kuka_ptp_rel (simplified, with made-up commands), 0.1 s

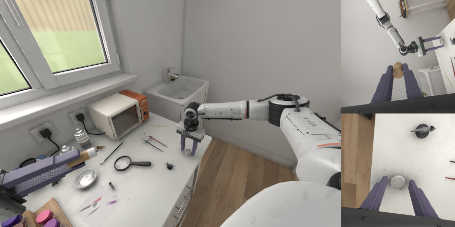R joints 76 63 -95 91 -97 73 -82, 463 -390 26, 0 0 -100, 93 36 0, 52. L joints 87 58 -105 108 12 42 150, 429 27 316, 1 -100 0, 9 0 -100, 22. Torso joints 331. Base. Head -35 34. Camera 143 -51 579, 68 -47 -56, -57 -82 0

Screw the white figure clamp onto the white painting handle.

R: PTP_REL {A1 -0.13, A2 -0.10, A3 -0.04, A4 -0.10, A5 -0.05, A6 -0.15, A7 0.02}
L: GRIP(0.0)
